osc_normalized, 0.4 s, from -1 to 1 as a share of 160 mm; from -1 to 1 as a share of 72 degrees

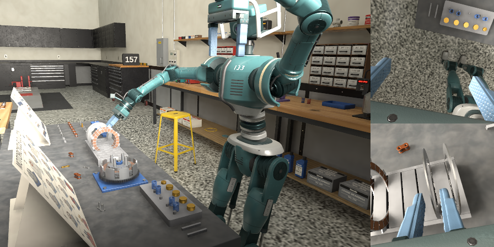R 563 -418 989, 71 0 -71, 1 -100 0, 22. L 435 408 1360, 0 0 -100, 0 -100 0, 110. Base. Camera 878 1043 1355, -45 -86 -23, -89 46 1

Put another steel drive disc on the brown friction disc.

[0.000, 0.000, 0.000, 0.000, 0.000, 0.000, 1.00, 0.000, 0.000, 0.000, 0.000, 0.000, 0.000, -1.00, 0.000, 0.000, 0.000]
